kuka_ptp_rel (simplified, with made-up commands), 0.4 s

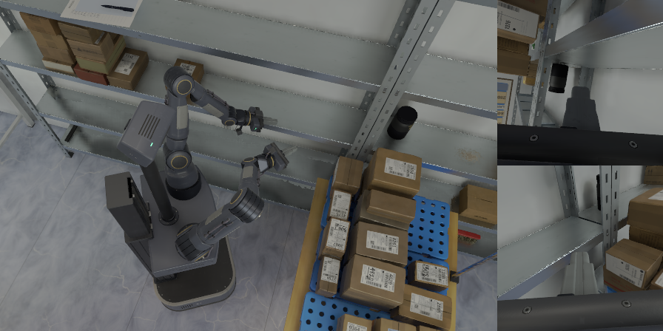R joints -23 40 22 112 37 -53 132, 544 96 1158, 92 33 -21, 33 -94 -4, 0. L joints 3 11 -16 130 -31 -33 7, 518 288 1102, 93 -9 -36, 6 99 -9, 0. Torso joints 576. Base. Camera 122 -698 2583, 13 47 -87, 97 -24 2

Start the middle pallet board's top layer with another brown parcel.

R: PTP_REL {A1 0.05, A2 0.03, A3 -0.01, A4 -0.04, A5 -0.05, A6 0.06, A7 0.02}
R: GRIP(1.1)
L: PTP_REL {A1 -0.04, A2 0.08, A3 0.01, A4 -0.06, A5 0.08, A6 0.02, A7 -0.04}
L: GRIP(0.4)
SET_base({forward -30.4, left -7.2, turn_left 11.14})
